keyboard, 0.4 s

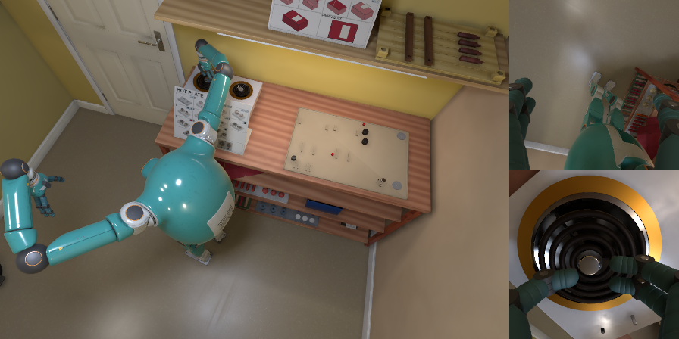R -245 1349 1334, 2 100 0, 67 -1 -74, 29, tips 0 -24 129, 12 23 131, -12 22 131. L -758 1118 449, 0 100 0, 2 0 100, 126, tips 0 75 145, 12 -74 147, -12 -74 147. Base. Camera 2313, 3 89 46, 100 -3 0

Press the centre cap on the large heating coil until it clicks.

R> d2 f2 s1 x14 thumb 0 8 0 index 0 -8 0 middle 0 -8 0
